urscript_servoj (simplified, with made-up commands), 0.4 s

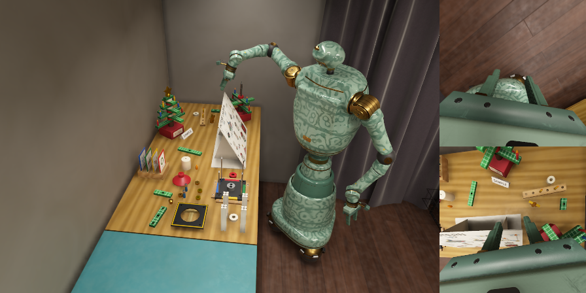R joints 66 114 -58 114 -115 82 14, 340 -591 1109, 35 -20 -92, -52 -86 -1, 46. L joints -21 27 -38 65 6 -44 -27, 24 340 496, -5 19 -98, 100 2 -4, 54. Torso joints 353. Base. Camera 1447 988 1954, -47 -68 -56, -82 57 0
right: servoj([1.1457, 1.9858, -1.0076, 1.9840, -2.0001, 1.4272, 0.2379])
right: rq_move(149)
left: servoj([-0.3589, 0.4784, -0.6715, 1.1393, 0.1028, -0.7671, -0.4793])
left: rq_move(130)
set_torso([0.353])
set_base([0.000, 0.000, 0.0000])

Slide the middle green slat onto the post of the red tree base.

right: servoj([1.1448, 1.9859, -1.0059, 1.9852, -2.0012, 1.4290, 0.2386])
left: servoj([-0.3589, 0.4784, -0.6715, 1.1387, 0.1023, -0.7663, -0.4793])
set_base([0.037, -0.038, 0.2162])
